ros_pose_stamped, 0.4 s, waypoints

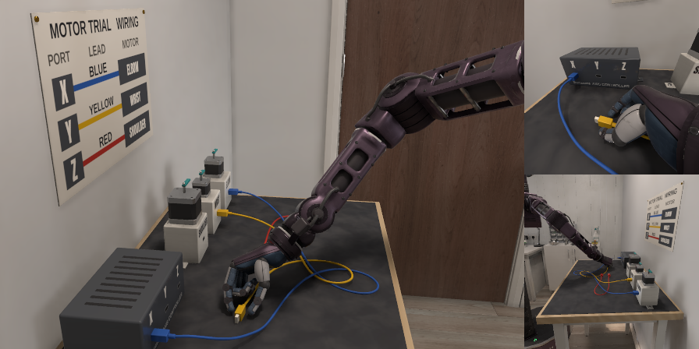R 432 -463 16, 49 46 -74, 68 -74 -1, 12, tips 13 22 104, 13 57 105, 6 36 63, -8 34 55, -18 33 50. Base. Camera 775 136 497, -51 -79 -34, -84 54 1
pose: {position: {x: 0.4316, y: -0.4630, z: 0.0156}, orientation: {x: -0.870, y: -0.336, z: -0.335, w: 0.136}}
gripper: {position: 0.0120}
thumb: {thumb_x: 0.0128, thumb_y: 0.0220, thumb_z: 0.1040}
index: {index_x: 0.0126, index_y: 0.0571, index_z: 0.1055}
middle: {middle_x: 0.0056, middle_y: 0.0361, middle_z: 0.0625}
ring: {ring_x: -0.0082, ring_y: 0.0337, ring_z: 0.0554}
little: {little_x: -0.0181, little_y: 0.0328, little_z: 0.0497}
base: {forward: 0.0000, left: 0.0000, turn_left: 0.000}

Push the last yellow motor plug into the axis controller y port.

pose: {position: {x: 0.4331, y: -0.4617, z: 0.0120}, orientation: {x: -0.870, y: -0.336, z: -0.335, w: 0.135}}
gripper: {position: 0.0121}
thumb: {thumb_x: 0.0128, thumb_y: 0.0219, thumb_z: 0.1040}
index: {index_x: 0.0120, index_y: 0.0575, index_z: 0.1046}
middle: {middle_x: 0.0056, middle_y: 0.0362, middle_z: 0.0622}
ring: {ring_x: -0.0083, ring_y: 0.0339, ring_z: 0.0555}
little: {little_x: -0.0179, little_y: 0.0329, little_z: 0.0496}
